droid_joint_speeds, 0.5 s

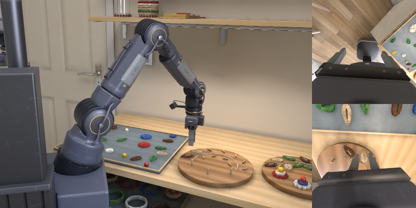R joints 72 17 2 99 -10 45 -125, 191 -603 71, 0 0 -100, 88 -48 0, 29. L joints -31 20 -7 88 -16 81 28, 431 111 291, 0 0 -100, 0 -100 0, 110. Torso joints 492. Base. Camera -940 -178 582, 93 -22 -28, -23 -97 2

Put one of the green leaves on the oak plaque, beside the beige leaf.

[-0.60, -0.22, 0.05, 0.49, -0.31, -0.11, 1.14, 0.67, 0.00, 0.00, 0.00, 0.00, 0.00, 0.00, 0.00, 0.00, 0.000, 0.000, 0.000, 0.000]
